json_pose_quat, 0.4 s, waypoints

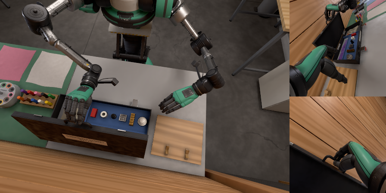R 712 -64 1137, 94 -4 -35, 35 -1 94, 5, tips 15 34 124, 21 54 125, 4 54 125, -12 52 122, -28 50 109. L 555 293 1014, 16 -24 -96, -48 83 -29, 96, tips 15 12 123, 21 -106 124, 4 -106 125, -13 -107 121, -28 -105 102. Base. Camera 789 183 1687, -35 -3 -94, -12 99 1
{"right": {"position": [0.712, -0.064, 1.137], "rotation": [0.414, 0.592, 0.570, 0.392], "gripper": 0.005, "thumb": [0.015, 0.034, 0.124], "index": [0.021, 0.054, 0.125], "middle": [0.004, 0.054, 0.125], "ring": [-0.012, 0.052, 0.122], "little": [-0.028, 0.050, 0.109]}, "left": {"position": [0.555, 0.293, 1.014], "rotation": [0.044, -0.256, 0.956, -0.139], "gripper": 0.096, "thumb": [0.015, 0.012, 0.123], "index": [0.021, -0.106, 0.124], "middle": [0.004, -0.106, 0.125], "ring": [-0.013, -0.107, 0.121], "little": [-0.028, -0.105, 0.102]}, "base": [0.000, 0.000, 0.000]}

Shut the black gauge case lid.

{"right": {"position": [0.684, -0.063, 1.127], "rotation": [0.413, 0.593, 0.567, 0.397], "gripper": 0.000, "thumb": [0.016, 0.050, 0.118], "index": [0.020, 0.046, 0.122], "middle": [0.004, 0.050, 0.123], "ring": [-0.012, 0.049, 0.120]}, "left": {"gripper": 0.095, "thumb": [0.015, 0.013, 0.122]}}
